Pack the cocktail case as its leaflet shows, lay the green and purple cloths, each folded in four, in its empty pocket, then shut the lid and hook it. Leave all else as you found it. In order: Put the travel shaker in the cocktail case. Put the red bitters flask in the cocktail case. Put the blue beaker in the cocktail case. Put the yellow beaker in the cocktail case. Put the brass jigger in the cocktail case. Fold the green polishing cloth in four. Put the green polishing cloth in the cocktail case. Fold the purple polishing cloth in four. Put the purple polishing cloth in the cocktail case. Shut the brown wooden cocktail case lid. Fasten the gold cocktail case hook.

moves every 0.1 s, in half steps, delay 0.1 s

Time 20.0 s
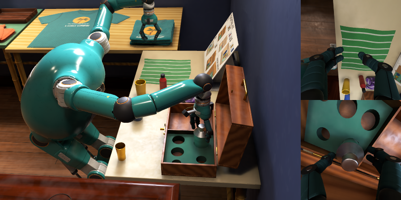C534 R538731524500600500462500593078t500452645i512547647m488546647e466686507 L489712712500600500599500486035t500527645i512474646m488474646e429676751

R494422515500498500500t500505500i500495500m500495500
R488432538500496500500
R479454561500496500500
R473480584500494500500t500501500i500499500m500499500
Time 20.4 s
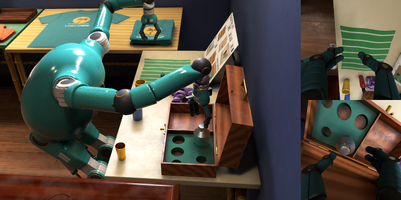C534 R537718528500600500461500592071t500455645i512543647m488543647e467679510 L489712712500600500599500486035t500527645i512474646m488474646e429676751

R467496599500490500500t500505500i500496500m500496500e500480510
R466504605500490500500t500501500i500500499m500500499e506480516
R466506605500490500500t500506499i500495499m500495499e513488524
R466508608502490501500t500501500i500499500m500499500
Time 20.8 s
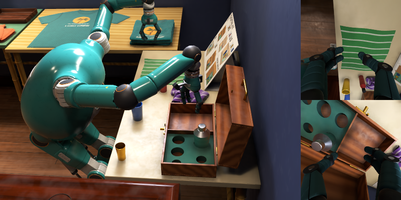C534 R529716551501600499455501589065t500459645i512541646m488540646e467676512 L489712712500600500599500486035t500527645i512474646m488474646e429677750

R467508606502492501500
R466506605502492501500
R466506605500490500500
R466506605500490500500
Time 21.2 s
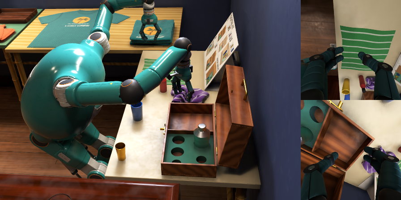C534 R523717571500600500450500586063t500460645i512540647m488539647e472675519 L489712712500600500599500486035t500527645i512474646m488474646e429677750

R466508605502490501500
R467508606502490501500
R467508606500490500500
R466506605500490500500
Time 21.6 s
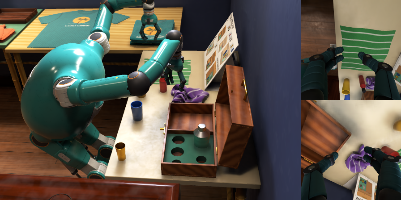C534 R515719597500600500443500582063t500460645i512540647m488539647e477675532 L489712712500600500599500486035t500527645i512474646m488474646e429677750

R466508605502490501500
R467508606503492500500
R468506605501492498500
R467506599500490500500
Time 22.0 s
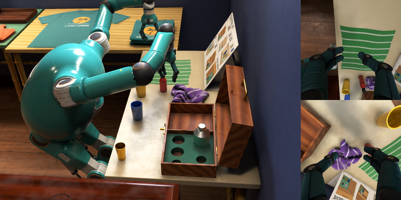C534 R508721620500600500437500578063t500460645i512540647m488539647e481674549 L489712712500600500599500486035t500527645i512474646m488474646e429677750

R470506589500492500500
R479506566500494500500
R487504542
R495502518
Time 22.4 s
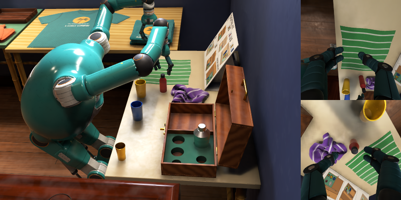C534 R503722637500600499433501574063t500460645i512540647m488539647e481674566 L489712712500600500599500486035t500527645i512474646m488474646e429677750

hold
R500500500
hold
R500502500
R500510500
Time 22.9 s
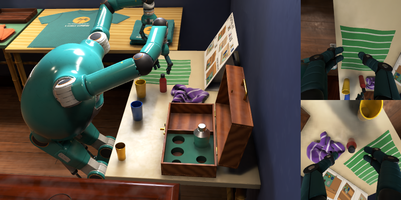C534 R503722638500600499433500574063t500460645i512540647m488539647e481674568 L489712712500600500599500486035t500527645i512474646m488474646e429677750

R500524500
R499542502
R499554502
R499560502
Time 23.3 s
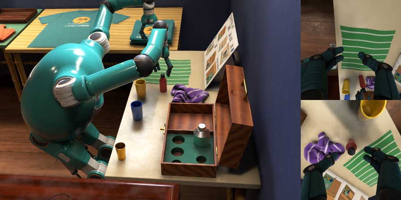C534 R503726639500600500433500574063t500460645i512540647m488539647e481676567 L489712712500600500599500486035t500527645i512474646m488474646e429677750

R500556500
R500542500
R500526500
hold
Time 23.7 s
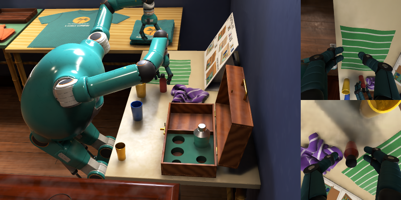C534 R502738639500600499433500574063t500460645i512540647m488539647e483682567 L489712712500600500599500486035t500527645i512474646m488474646e429677751

hold
Rt500502500i500498500m500498500
Rt500510500i500490500m500490500
Rt500512500i500488500m500488500
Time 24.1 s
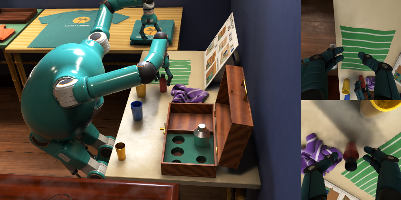C534 R502740639500600500433500574061t500461645i512539647m488538647e483683566 L489712712500600500599500486035t500527645i512474646m488474646e429677751

Rt500512500i500488500m500488500
Rt500512500i500488500m500488500
Rt500503499i500497499m500497499
Rt500507498i500495499m500495499
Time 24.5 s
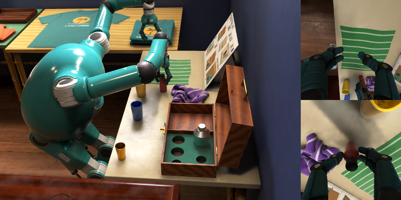C534 R502740639500600500433500574032t500475646i512524647m488525647e483683566 L489712712500600500599500486035t500527645i512474646m488474646e429677750

Rt500512495i500492497m500491497
Rt500514495i500490497m500489497
R501488498t500514496i500489497m500488497
R501472496
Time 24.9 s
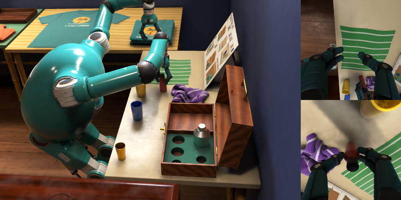C534 R502740639500600500433500574030t500477644i512523646m488524646e483683566 L489712712500600500599500486035t500527645i512474646m488474646e429677751

R504448488t500513496
R504426476
R511420456
R515430437
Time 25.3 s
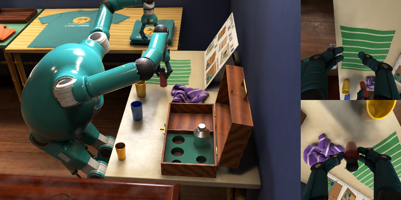C534 R503727635500600500433500574029t500477645i512523646m488524646e482678564 L489712712500600500599500486035t500527645i512474646m488474646e429677751

R519448420
R522464406
R525476398
R526480396
